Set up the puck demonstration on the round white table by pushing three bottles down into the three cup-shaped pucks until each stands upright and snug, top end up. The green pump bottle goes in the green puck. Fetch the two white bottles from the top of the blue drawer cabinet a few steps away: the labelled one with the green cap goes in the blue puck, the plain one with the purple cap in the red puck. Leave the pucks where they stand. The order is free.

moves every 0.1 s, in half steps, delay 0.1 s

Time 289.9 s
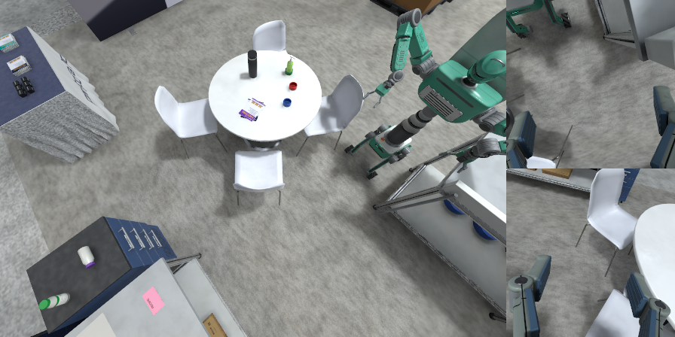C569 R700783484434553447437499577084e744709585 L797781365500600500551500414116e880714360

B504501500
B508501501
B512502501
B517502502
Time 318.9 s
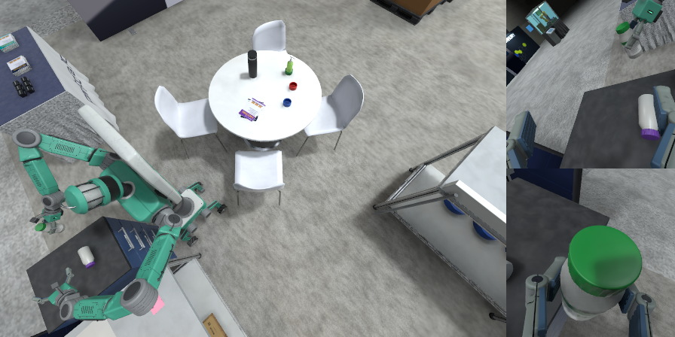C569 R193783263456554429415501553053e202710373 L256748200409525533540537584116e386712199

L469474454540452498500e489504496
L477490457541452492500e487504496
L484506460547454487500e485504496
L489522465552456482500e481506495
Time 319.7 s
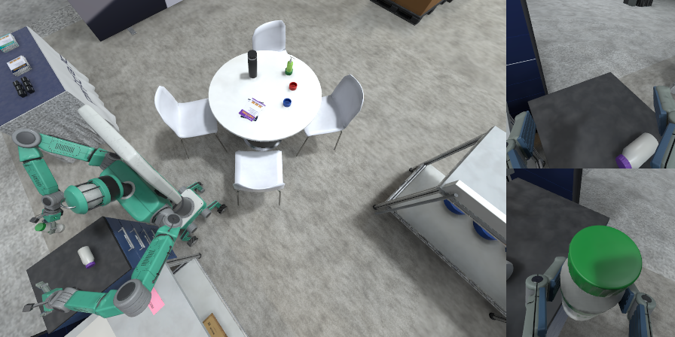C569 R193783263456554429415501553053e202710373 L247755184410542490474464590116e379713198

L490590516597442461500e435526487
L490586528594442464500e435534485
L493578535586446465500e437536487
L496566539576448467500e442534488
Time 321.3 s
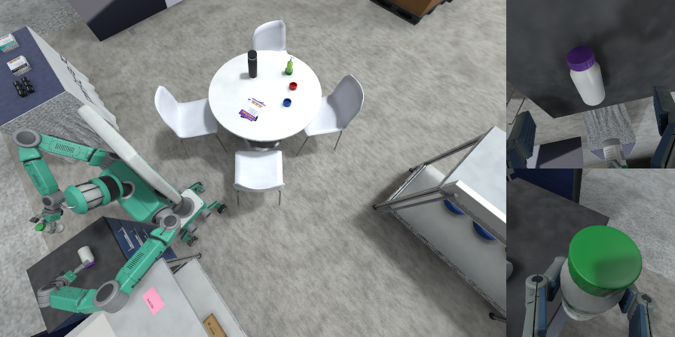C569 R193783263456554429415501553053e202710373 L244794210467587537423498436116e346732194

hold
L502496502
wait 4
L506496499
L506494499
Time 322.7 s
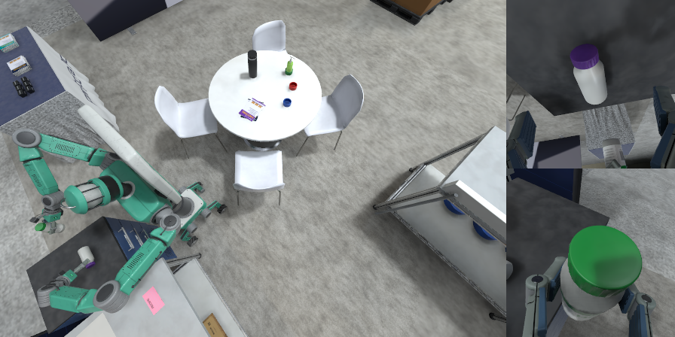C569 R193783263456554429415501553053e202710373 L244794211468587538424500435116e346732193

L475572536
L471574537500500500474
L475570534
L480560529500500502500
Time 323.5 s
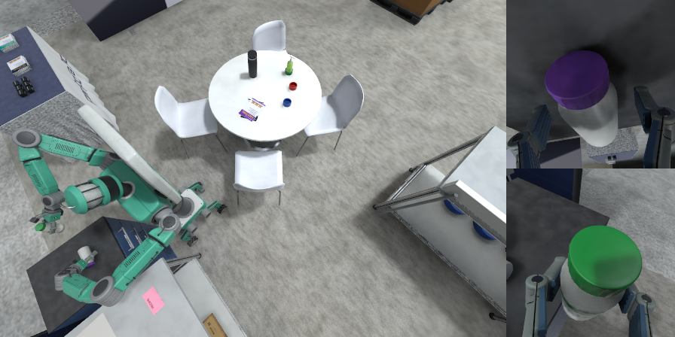C569 R193783263456554429415501553053e202710373 L235818222468587538424500435090e333743196

hold
L504496499500500500460
L502496500500500500460
L502498502500500500460
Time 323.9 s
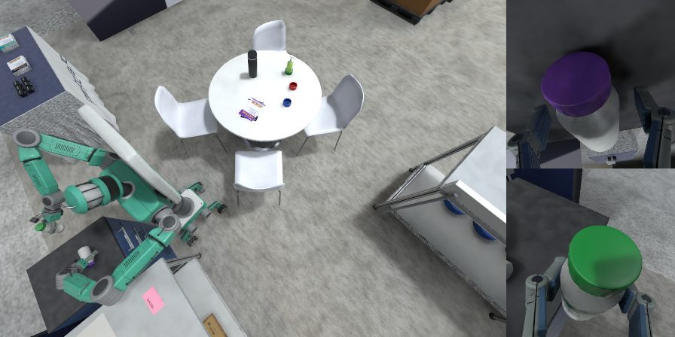C569 R193783263456554429415501553053e202710373 L234819222468587538424500435090e332744196

hold
L504496501500500500460
L504496499500500500460
L502496500500500500490
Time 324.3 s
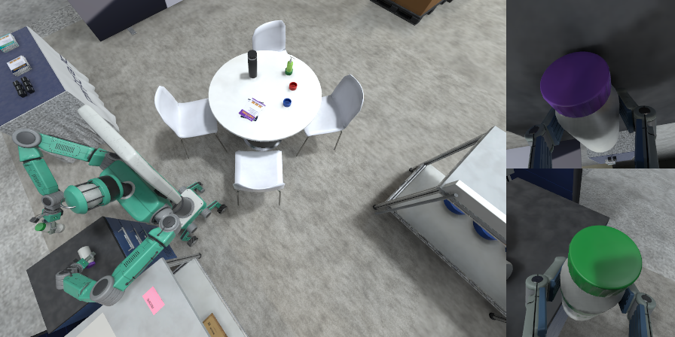C569 R193783263456554429415501553053e202710373 L234819223468587538424501435054e332744196

L502496500500500502490
L502496502500500502490
hold
hold
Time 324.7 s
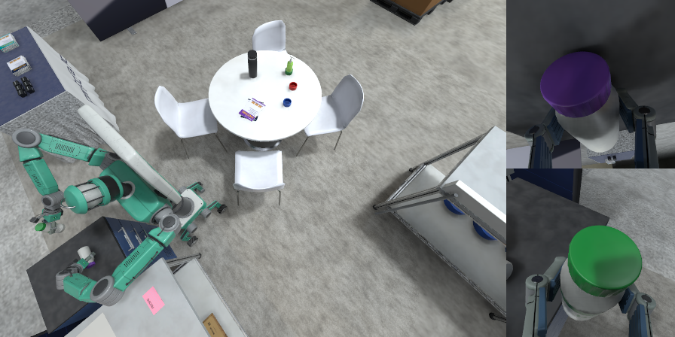C569 R193783263456554429415501553053e202710373 L234819223468586538424500435054e332744196

hold
L504496499
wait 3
L502464502
L504432499498500500500
L511404494492506501500
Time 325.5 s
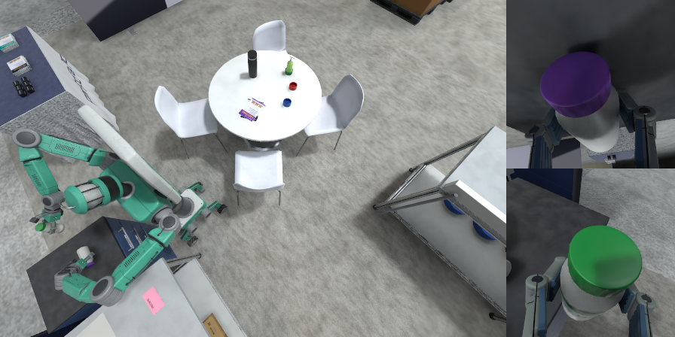C569 R193784263456555429415501553053e202710373 L234815223467586538424500435054e333743196

L523402489486512502500
L531424479478518503500
L537458474472522504500
L538478472468524505500
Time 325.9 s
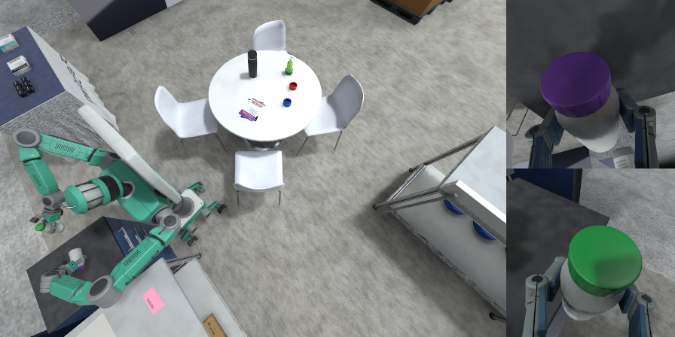C569 R193783263456554429415501553053e202710373 L239799219469590530418491444054e338731198

L538484472468524505500
L539486474468526505500
L540488472468526505500
L540488472468524505500
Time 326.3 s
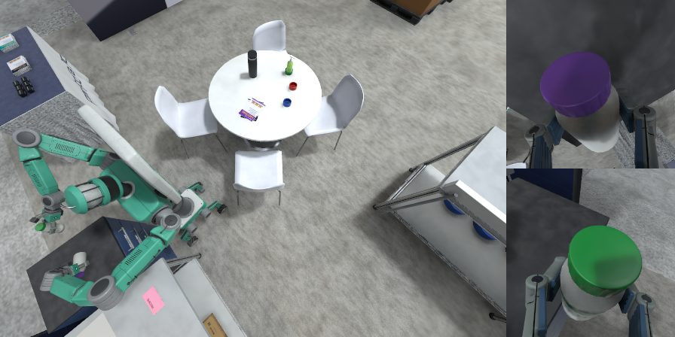C569 R193783263456554429415501553053e202710373 L246796213469594515410476463054e344724199

L538486472471524506500
L539486474471524506500
L539486474468524505500
L538486472468524505500
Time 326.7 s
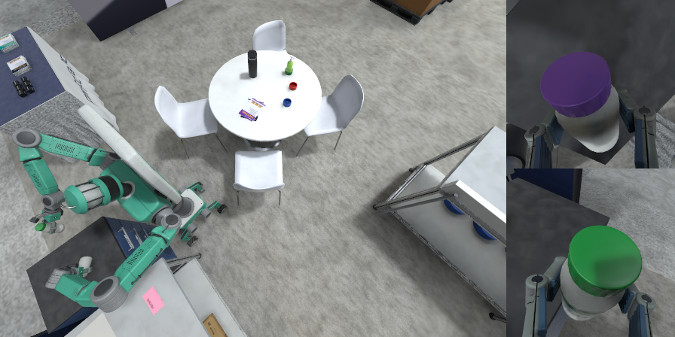C569 R193783263456554429415501553053e202710373 L254794207466594499407467486054e352718199

L538486472468524505500
L538486472470524504500
L539484474470524504500
L539486474469524507500
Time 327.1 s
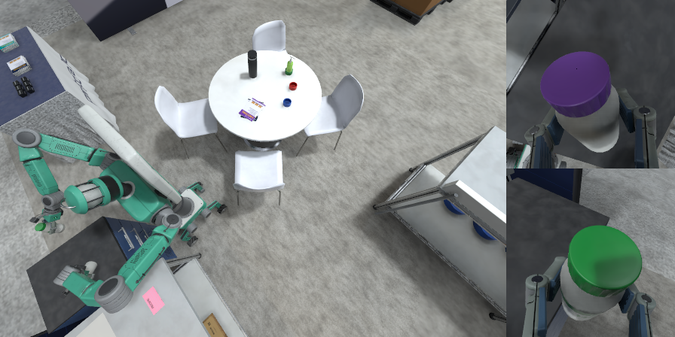C569 R193783263456554429415501553053e202710373 L261792201462591484408463511054e360713201

L539486474469524507500
L539486474468524505500
L538486472470524504500
L538486472470522504500
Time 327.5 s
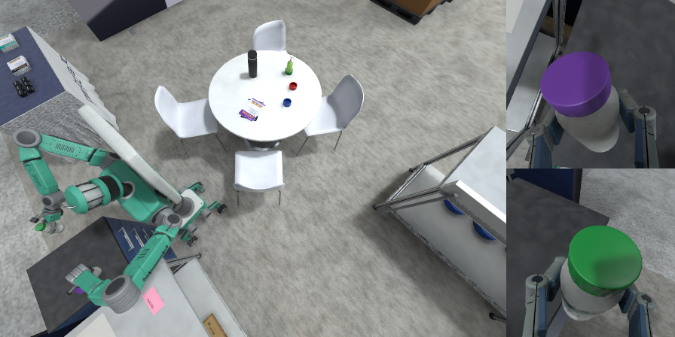C569 R193783263456554429415501553053e202710373 L269790196454584472414465536054e370709202

L539486474469524507500
L539486474469524507500
L539486474470524504500
L536486472470524504500
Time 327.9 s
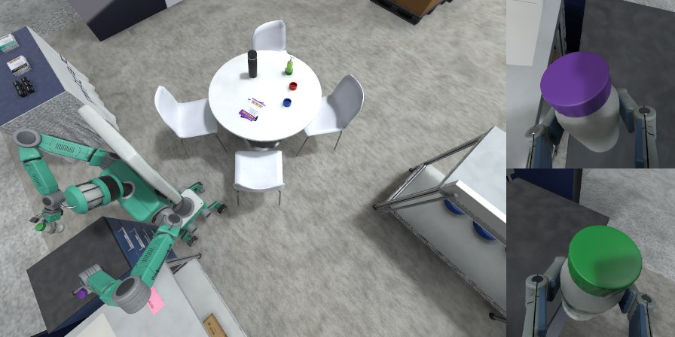C569 R193783263456554429415501553053e202710373 L276787190444574463423471558054e381708202

L537484474469524507500
L539486474469524507500
L539486474468522505500
L537486474470522504500
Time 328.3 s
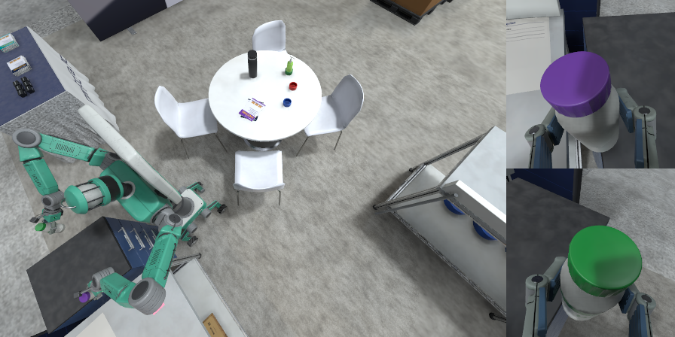C569 R193783263456554429415501553053e202710373 L284785184434563458437484576054e394713199

L533486477472522504500
L530488481477520505500
L524490486481514505500
L515494492488508502500
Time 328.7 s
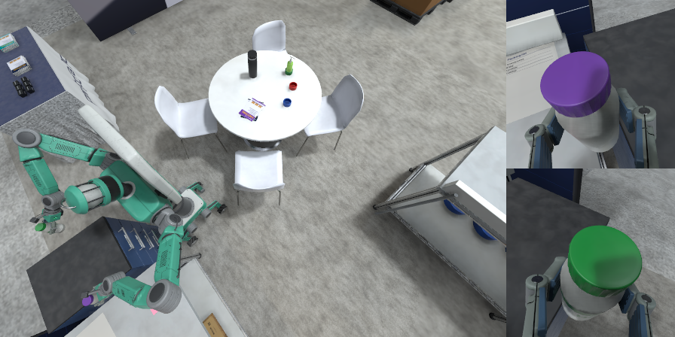C569 R193783263456554429415501553053e202710373 L290783179426552458449497586054e407720198

hold
hold
hold
hold
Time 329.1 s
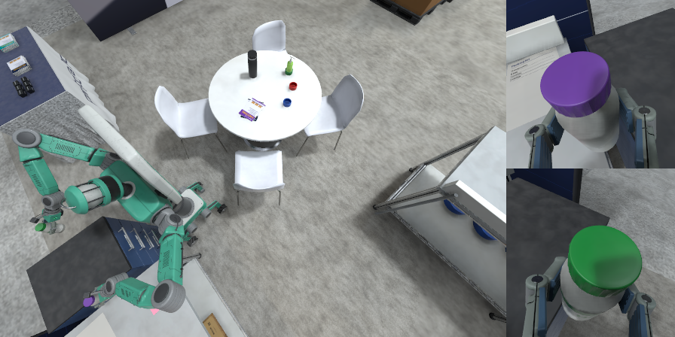C569 R193783263456554429415501553053e202710373 L291783178425550458451500587054e410722197

hold
L499496504
hold
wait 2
B500499498
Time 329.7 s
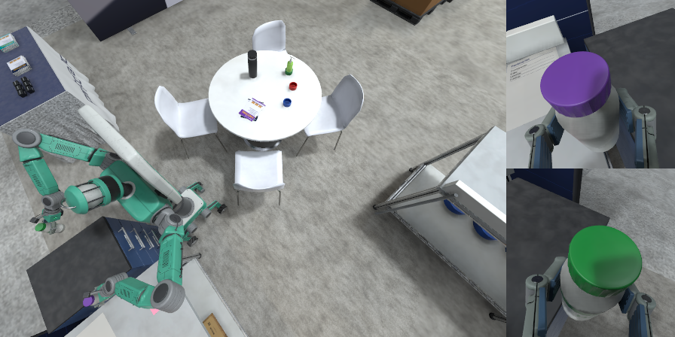C569 R193783263456554429415501553053e202710373 L291783178425550458451500587054e410722197

B499498491
B497497480
B496496469
B495494459
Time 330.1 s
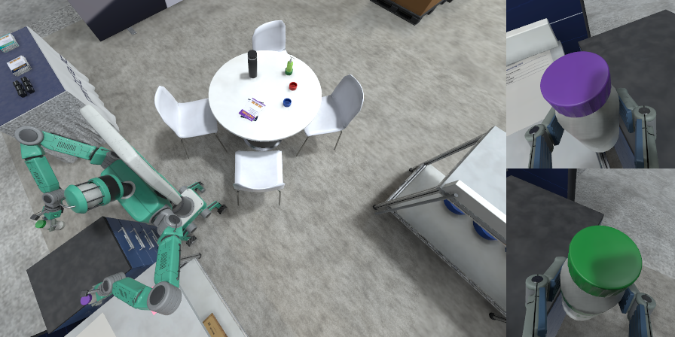C569 R191783269453555431417500556053e204710378 L285783181423550461454500589054e406722196

B493493450
L499494504 B492491442
B491491434
B490490428
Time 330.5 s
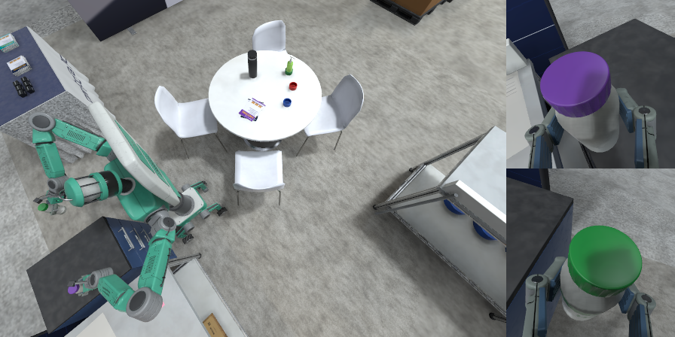C569 R184783296443554439427500568053e212710399 L264783194418550473469500595054e387722190

B489489423
B489489420
B489489418
B489489417
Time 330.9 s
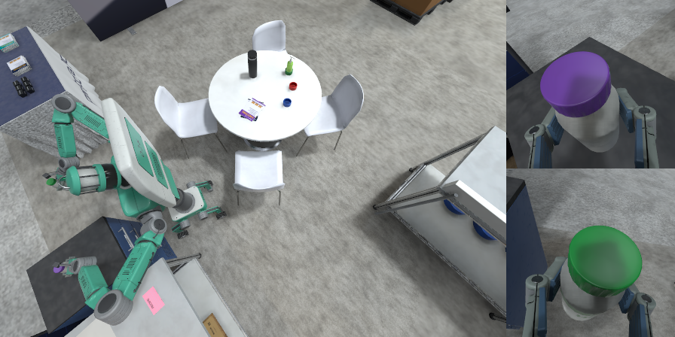C569 R182783335431554453444501583053e232710429 L237782218414551492491500600054e357722187

B489489419
B489489422
B490489425
B491490431
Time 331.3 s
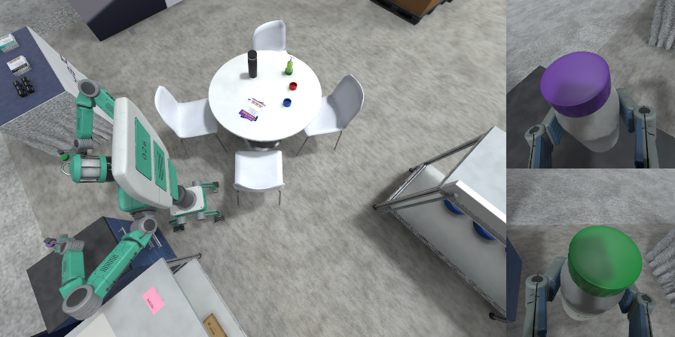C569 R189783376421554470465501594053e260710455 L215782249415551512514500599054e325722190

B492491438
B493493446
B494494455
B495495465
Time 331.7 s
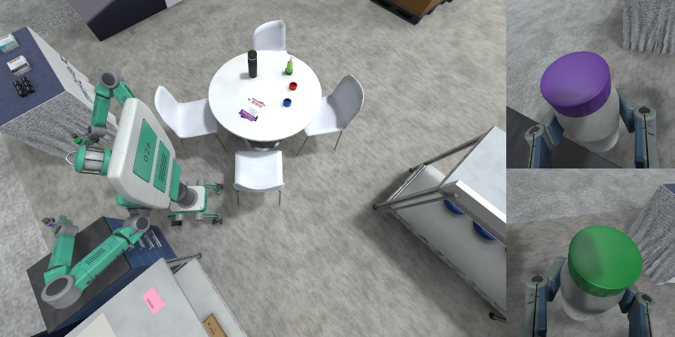C569 R201784405418554484482501598053e286710471 L204782275418551527531500595054e300722199

B497496475
B498498486
B499499493
B500500490
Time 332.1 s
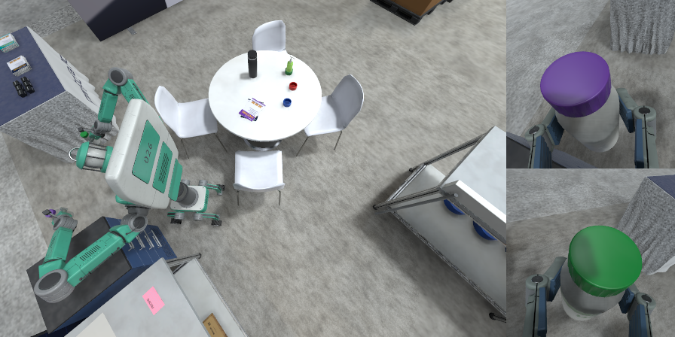C569 R206784414417554490489501599053e298710475 L201782285420551532537500593054e290722203

B500500480
B499500468
B498500456
B498500446
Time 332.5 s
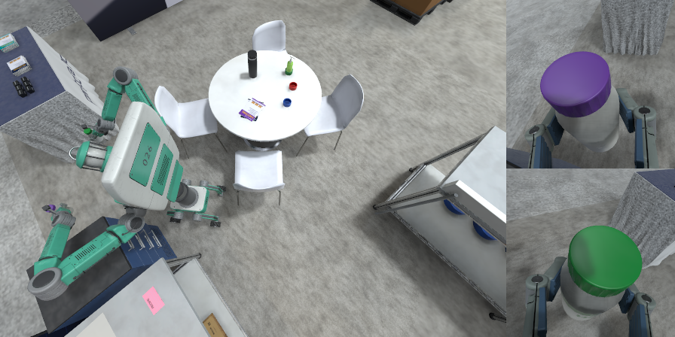C569 R212783423416555496496500600053e306710477 L197783294423550538544500590054e283722206

B498500438
B497500431
B497501425
B497501421
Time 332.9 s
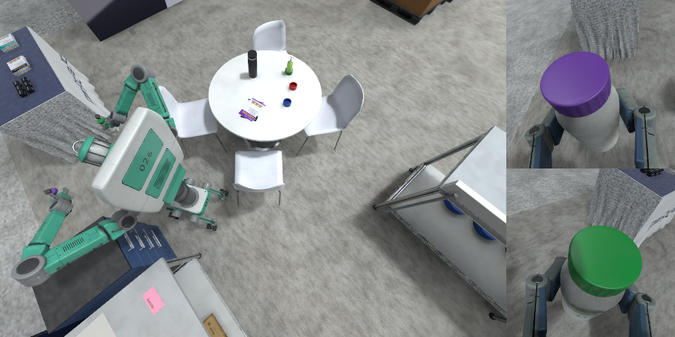C569 R230783445417554512514501599053e331710481 L192783321431551552560500580054e260722218

B497501419
B497500420
B497500422
B497500426
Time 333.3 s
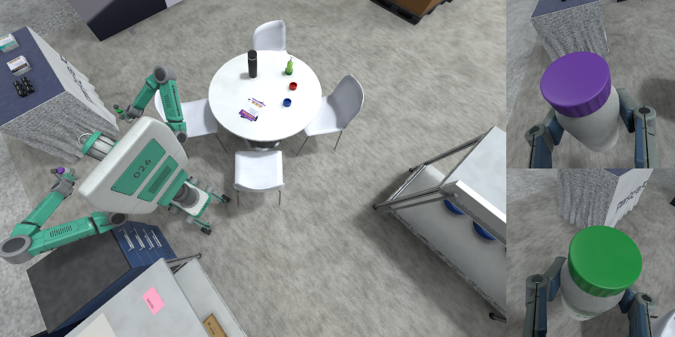C569 R258783466422554531537501593053e364710478 L192783355445551566577500564054e234722238

B497501433
B498501440
B498500449
B499500460
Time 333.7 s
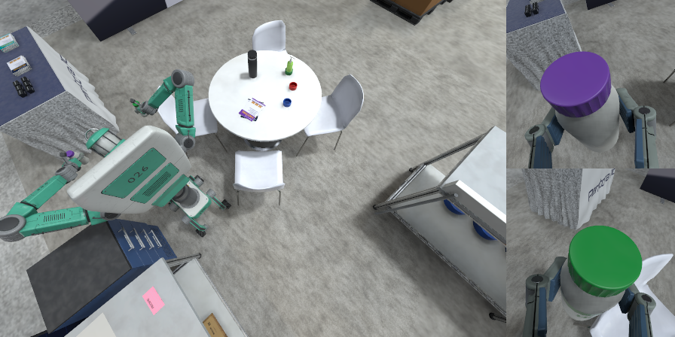C569 R284783478429554545554501584053e391710469 L198782382458551576588500548054e216722260

B499500471
B500500483
B499500494
B495500500
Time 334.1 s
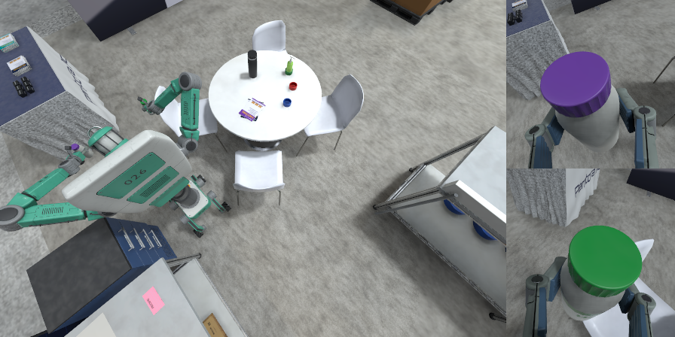C569 R294783482433554550560501580053e403710463 L201782392464551579591500541054e210722271

B488500502
B481500502
B474500502
B467500503
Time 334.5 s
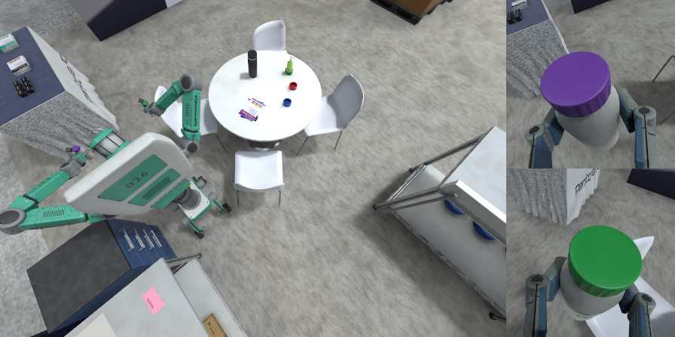C569 R297783478433555550560501580053e406710460 L205783387464551578591500542054e213722268

B460500503
B454500504
B449499504
B444499504
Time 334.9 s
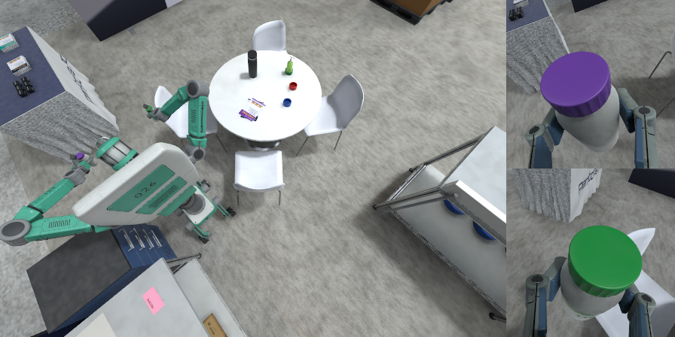C569 R308783465432555549559501581053e416710449 L216783373463550578591500542054e225722255

B440500504
B436500505
B432499506
B429499506
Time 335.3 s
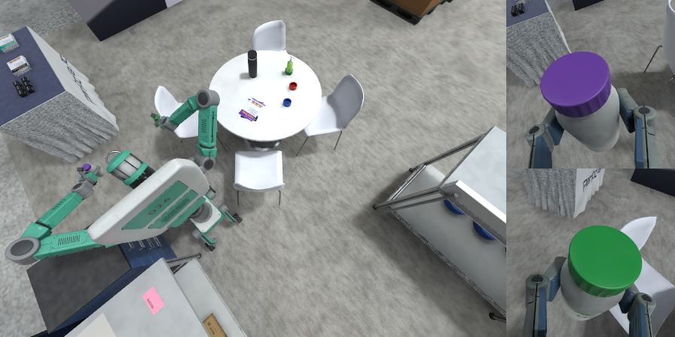C569 R325783446432555548558501581053e432710432 L234783353462550578590500544054e244722236

B426500505
B425500505
B425499506
B426499506
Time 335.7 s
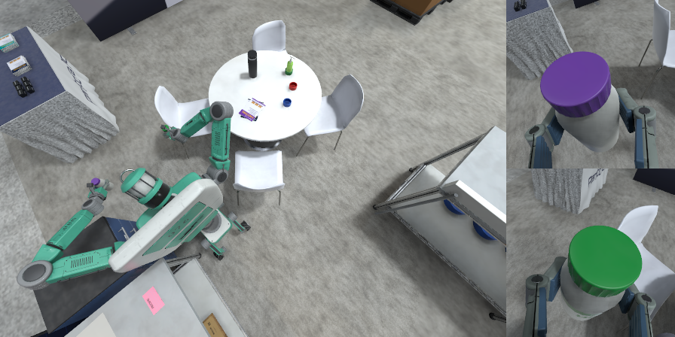C569 R345783424431554547557500582053e452710412 L256782330461550577589500545054e267722213

B426499506
B427500505
B429500505
B432500505
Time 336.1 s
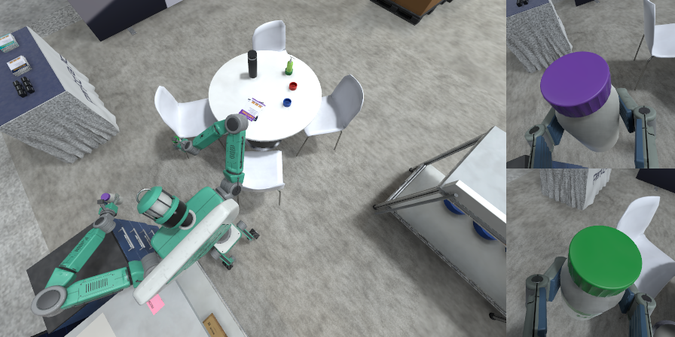C569 R366783402430554546555501583053e473710392 L278782306460550576588500547054e291722190

B436499505
B440499505
B445499504
B450500504
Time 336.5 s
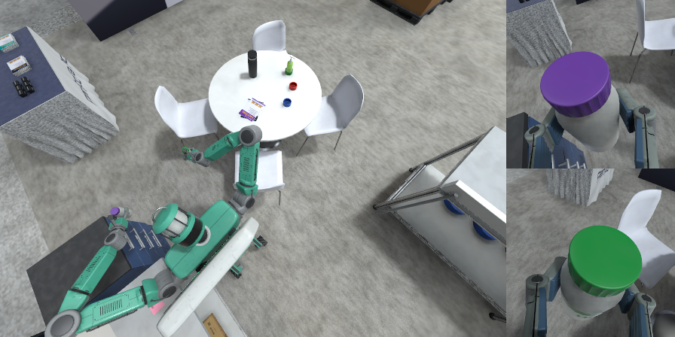C569 R384783383429554545554500584053e492710375 L298782286459550576588500548054e313722170

B455500504
B461500503
B468500502
B475500502
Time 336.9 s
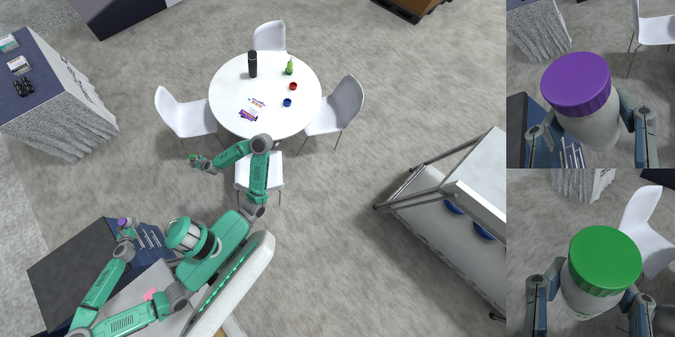C569 R396783371429554545553500585053e505710362 L311782273458550575587500549054e328722156

B482500501
B489500501
B495499500
B495497500
